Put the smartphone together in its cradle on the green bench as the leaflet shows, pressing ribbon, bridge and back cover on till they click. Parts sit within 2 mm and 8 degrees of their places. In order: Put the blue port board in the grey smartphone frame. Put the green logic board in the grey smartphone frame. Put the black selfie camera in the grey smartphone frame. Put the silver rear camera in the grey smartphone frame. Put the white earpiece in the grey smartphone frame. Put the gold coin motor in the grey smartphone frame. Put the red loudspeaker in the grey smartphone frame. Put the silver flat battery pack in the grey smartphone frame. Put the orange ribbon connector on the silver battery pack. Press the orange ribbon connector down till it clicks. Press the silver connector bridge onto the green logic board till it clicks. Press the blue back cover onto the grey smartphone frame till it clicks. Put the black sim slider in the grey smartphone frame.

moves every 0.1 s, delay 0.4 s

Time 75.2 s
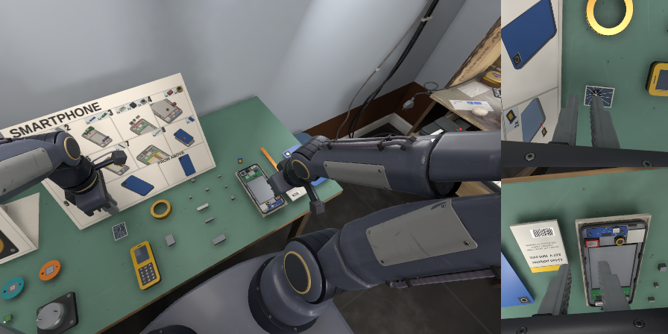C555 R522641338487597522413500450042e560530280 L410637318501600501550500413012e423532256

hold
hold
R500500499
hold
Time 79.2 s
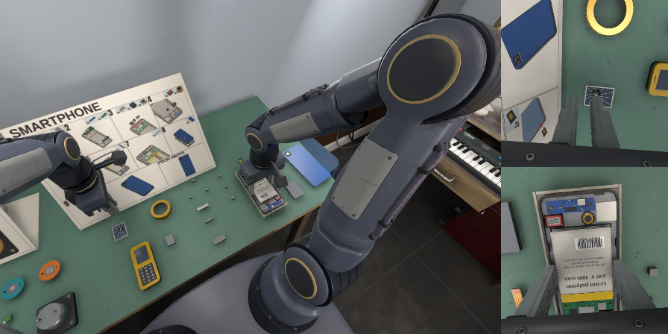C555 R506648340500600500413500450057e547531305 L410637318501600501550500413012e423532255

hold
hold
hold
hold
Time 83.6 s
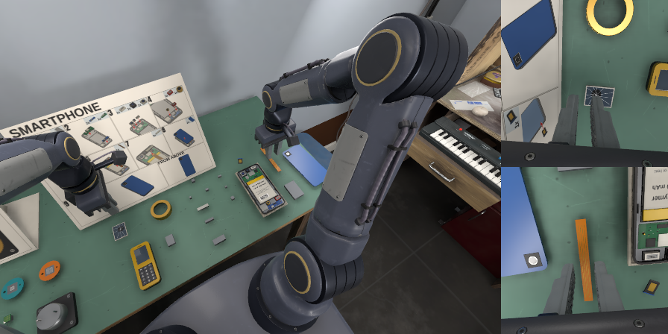C555 R516646369500600500413500451020e544536317 L410637318501600501550500413012e423532255

R501512499
R501515499
R500514499500499499500
R500511499
R500507499500500500500
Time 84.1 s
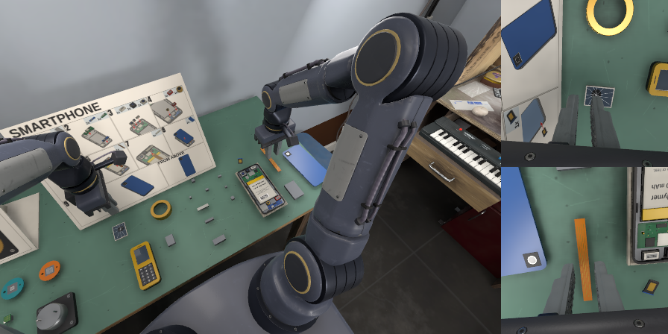C555 R516647369500600500413500451020e544536317 L410637318501600501550500413012e423532255

R501503499
hold
hold
R500499499500500500489
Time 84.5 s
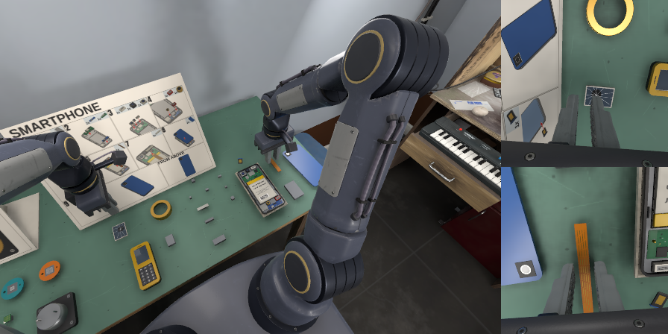C555 R516653369501600500413500450020e542538321 L410637318501600501550500413012e423532255

hold
hold
hold
hold
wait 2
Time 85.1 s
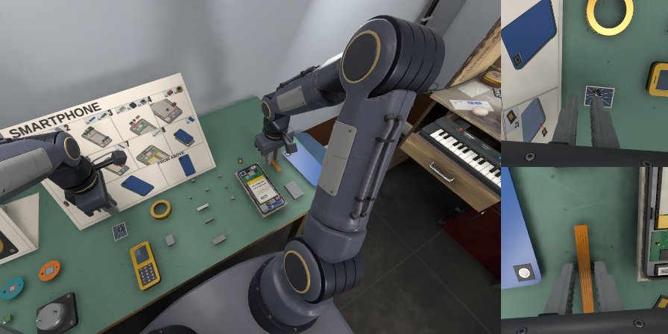C555 R516654369500600500413500450020e542539322 L410637318501600501550500413012e423532255

R500494499500500500497
R499488498
R498480493
R497475485
R495478468
R492486453
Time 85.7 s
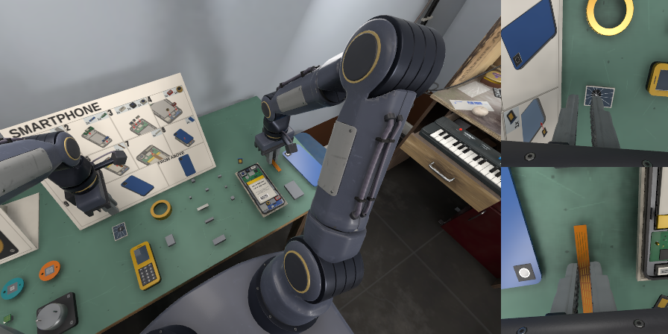C555 R516653369500600500413500450011e543538321 L410637318501600501550500413012e423532255

R490493446
R490499447
R492505456
R494509469
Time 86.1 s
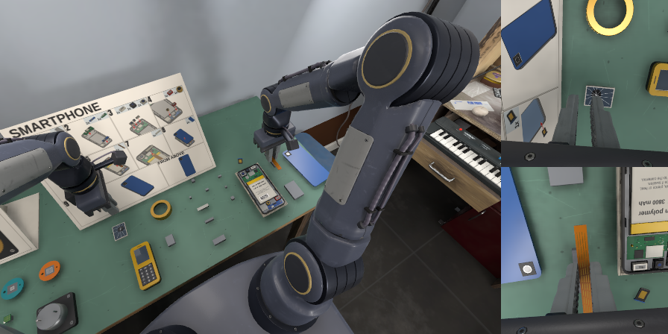C555 R515644360500600500413500450011e547533309 L410637318501600501550500413012e423532255

R497510482
R499508492
R500505498
hold
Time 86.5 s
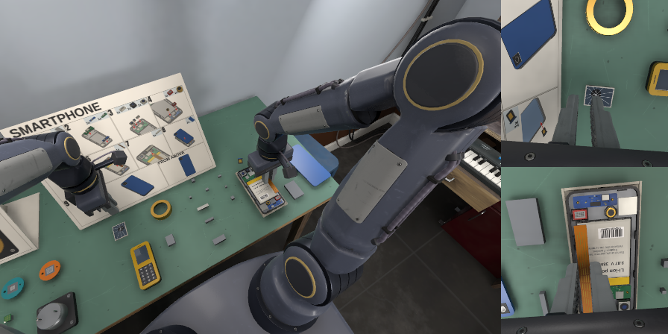C555 R511644340500600500413500450011e550531301 L410637318501600501550500413012e423532256

hold
R500499499
hold
hold
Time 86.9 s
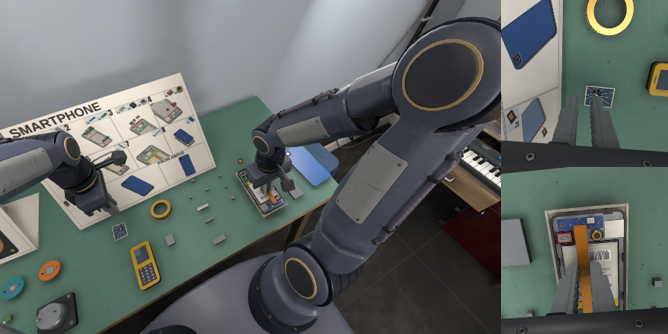C555 R510647337500600500413500450011e549531302 L410637318501600501550500413012e423532255

R499500500
hold
R500501499
R500502499
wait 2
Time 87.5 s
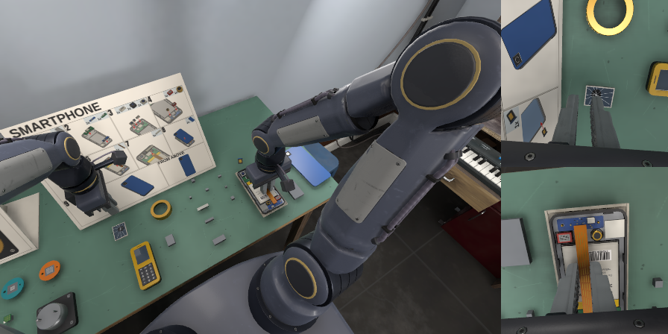C555 R510648338500600499413500450011e549531303 L410637318501600501550500413012e423532255

R500500499
hold
hold
R500499499500500500505
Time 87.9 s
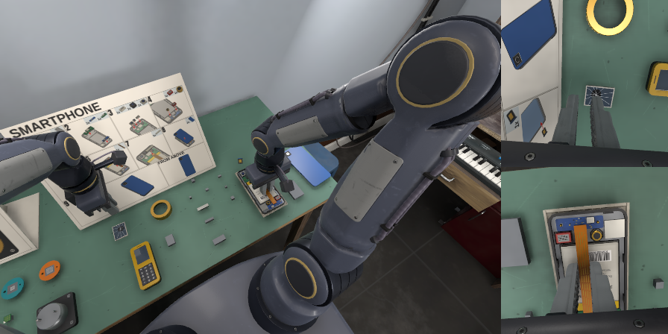C555 R510648337500600499413500450011e549531303 L410637318501600501550500413012e423532255

hold
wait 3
R501497499
R500495499
R494496500
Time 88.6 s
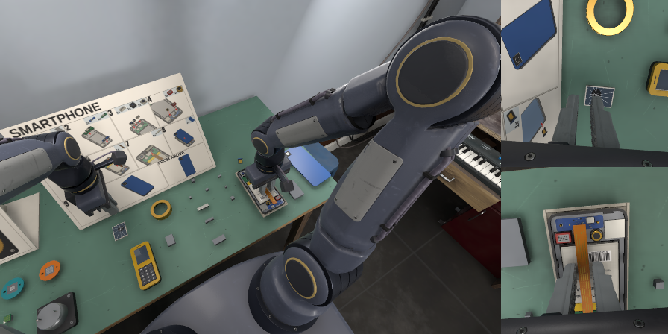C555 R510648337500600499413500450016e549531303 L410637318501600501550500413012e423532255

R488499500
R490501499
R497502499
R500503499
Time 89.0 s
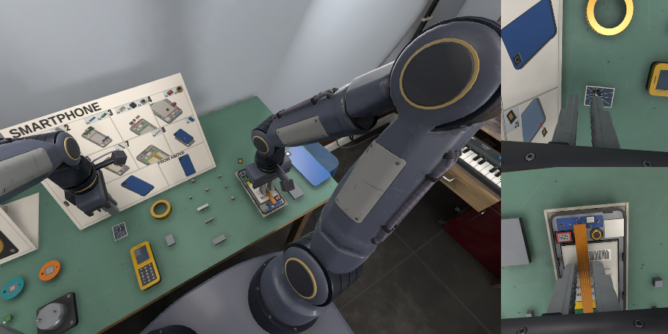C555 R509647338500600500413500450016e549531303 L410637318501600501550500413012e423532256

R501504499
hold
hold
R500498499500500500526
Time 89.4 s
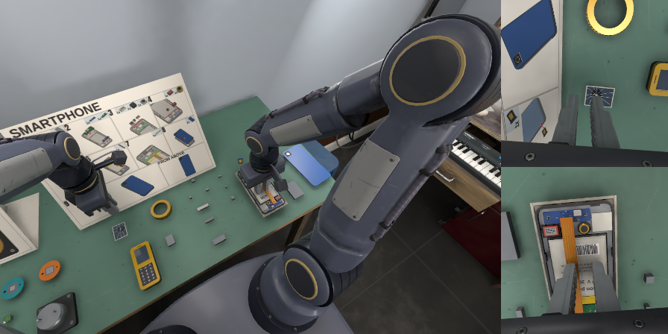C555 R506648338500600499413500450016e547531305 L410637318501600501550500413012e423532255

R500493499
R497488499
R491486497501500501500
R477488494502500501500
R462490491503500502500
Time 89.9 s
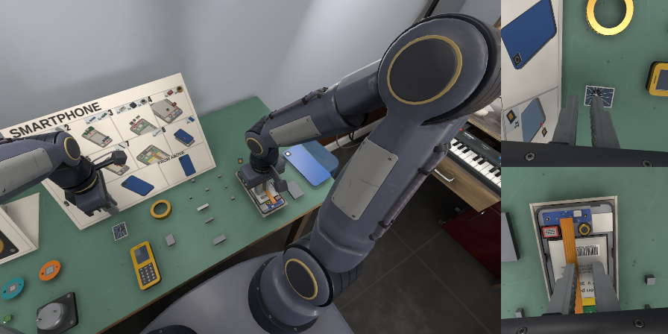C555 R506648337501600500413500450016e547531304 L410637318501600501550500413012e423532255

R451494488504500502500
R448497487504500503500
R445499486504500503500
R445501487504500503500
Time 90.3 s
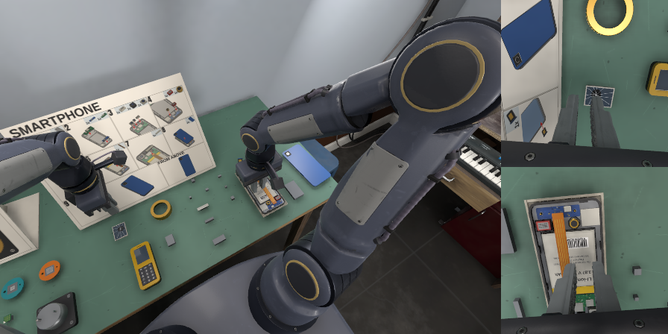C555 R502643337500600501413500450016e548531302 L410637318501600501550500413012e423532255

R452503488504500503500
R461505490504500503500
R477507494
R489509497
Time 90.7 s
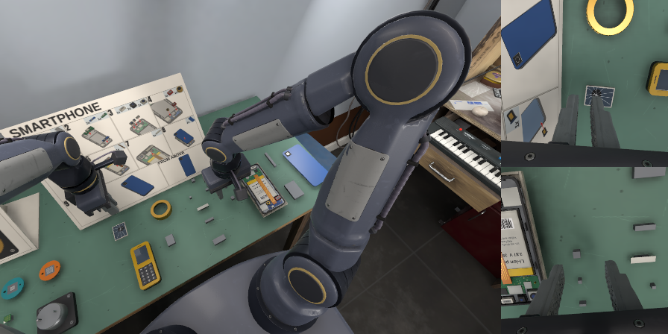C555 R480642332496600507413500450042e537531308 L410637318501600501550500413012e423532255

R498506499
hold
hold
hold
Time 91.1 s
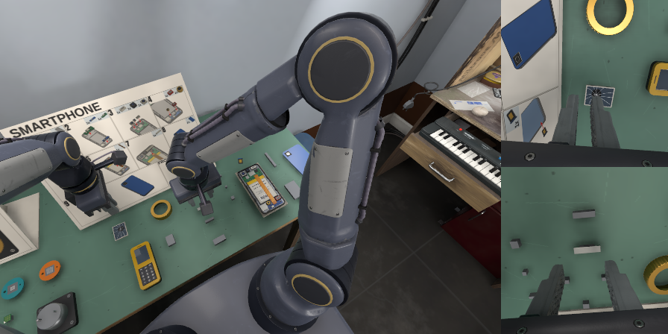C555 R464644328494599512413500451042e524532311 L410637318501600501550500413012e423532255

hold
hold
R501500500
hold
hold
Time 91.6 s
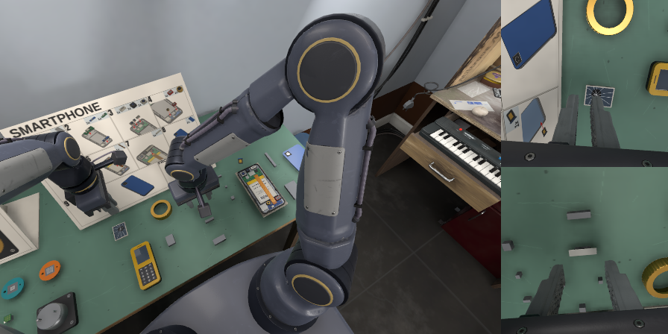C555 R463646328493599512413500450042e522533312 L410637318501600501550500413012e423532255

R501499499
hold
R501500499
R501506499
R501512499501500500500
R500515499
R500514499
R501511500
R501508499
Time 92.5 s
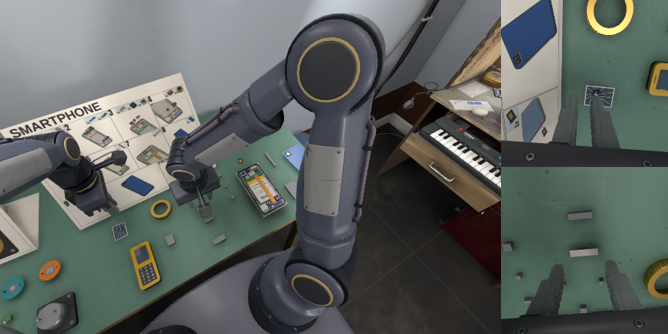C555 R463647328493599512413500451042e522533312 L410637318501600501550500413012e423532255

hold
hold
hold
R500500500500500501487
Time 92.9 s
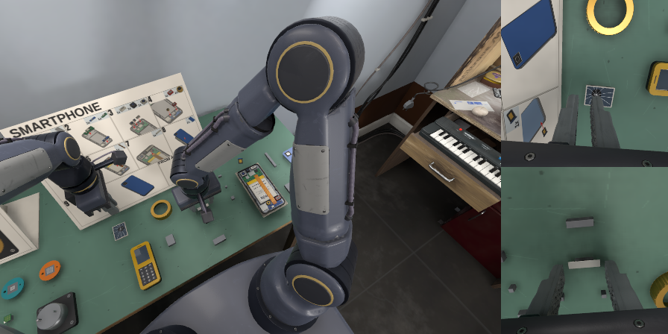C555 R463653328493599512413500451042e516535314 L410637318501600501550500413012e423532255

hold
hold
R501499499
hold
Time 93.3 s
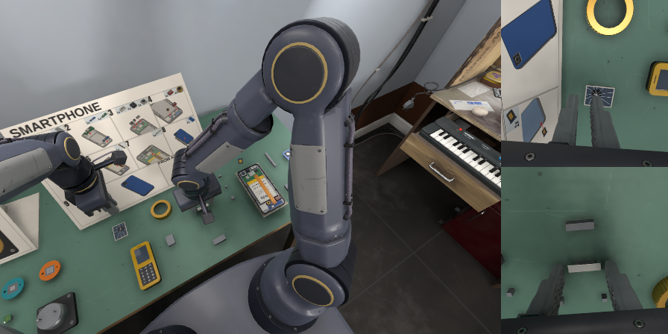C555 R463654328493599512413500450042e516535314 L410637318501600501550500413012e423532255

hold
R501497499500500500495
R501492499
R503484501
R508476505
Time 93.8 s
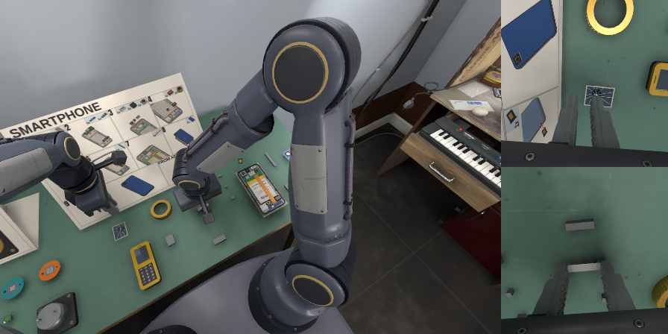C555 R463654328492599512413500450034e516535314 L410637318501600501550500413012e423532255

R520476512
R535480521
R545487527
R549494529
